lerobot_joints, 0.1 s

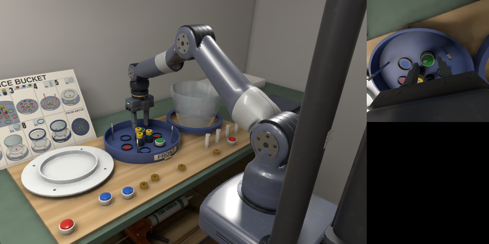R joints 2 65 48 0 68 -3, 675 -25 64, -1 0 -100, 1 -100 0, 47. Torso joints 549. Base. Camera -206 607 583, 64 -64 -42, -69 -72 4
{"j1.pos": 2.5, "j2.pos": 64.9, "j3.pos": 47.8, "j4.pos": 0.3, "j5.pos": 67.6, "j6.pos": -3.1, "grip.pos": 43, "t1.pos": 548.8, "forward.pos": 0.0, "left.pos": 0.0, "turn_left.pos": 0.0}

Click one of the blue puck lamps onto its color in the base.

{"j1.pos": 1.5, "j2.pos": 59.4, "j3.pos": 50.8, "j4.pos": 0.2, "j5.pos": 70.1, "j6.pos": -2.1, "grip.pos": 50, "t1.pos": 548.8, "forward.pos": 0.2, "left.pos": 0.1, "turn_left.pos": 0.0}
